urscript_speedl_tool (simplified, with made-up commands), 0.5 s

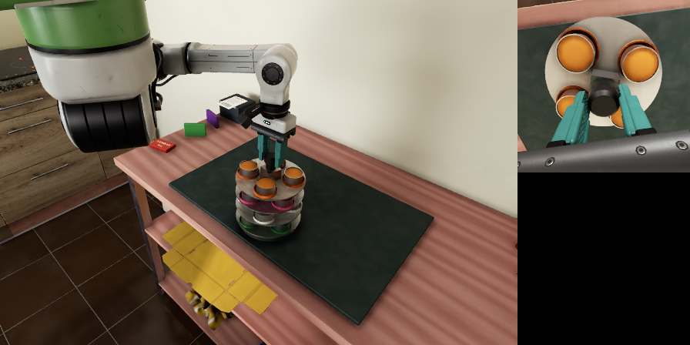R 43 458 683, 0 100 0, -78 0 62, 39. Base. Camera 684, 1 59 80, 100 -2 0

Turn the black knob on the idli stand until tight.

speedl(in_tool([0.000, 0.000, -0.004, 0.00, 0.00, 0.00]), a=5)
rq_move(91)
set_base([0.000, 0.000, 0.000])
